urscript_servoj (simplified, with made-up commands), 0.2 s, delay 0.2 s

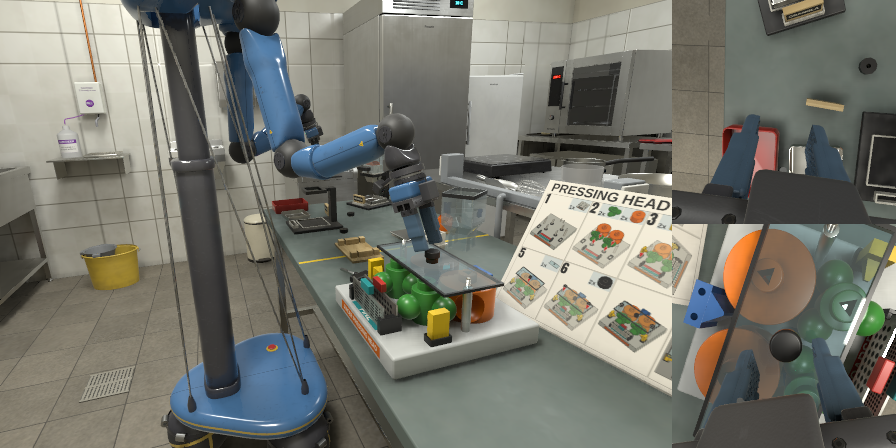R joints 61 11 98 1 -89 -2, 322 -646 953, 18 -29 -94, -86 -52 0, 48. L joints 22 -11 138 0 -107 -30, 374 334 1032, 32 13 -94, -11 -98 -17, 42. Torso joints 781. Base. Camera -72 -1295 1208, 29 92 -28, 95 -31 -3
right: servoj([1.0648, 0.1890, 1.7112, 0.0147, -1.5490, -0.0346])
right: rq_move(125)
left: servoj([0.3849, -0.1997, 2.4108, 0.0008, -1.8630, -0.5268])
left: rq_move(141)
set_torso([0.781])
set_base([0.000, 0.000, 0.0000])

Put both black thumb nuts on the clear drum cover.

right: servoj([0.9903, 0.0741, 1.9813, 0.0234, -1.7072, -0.2168])
set_base([0.000, 0.000, -0.0001])
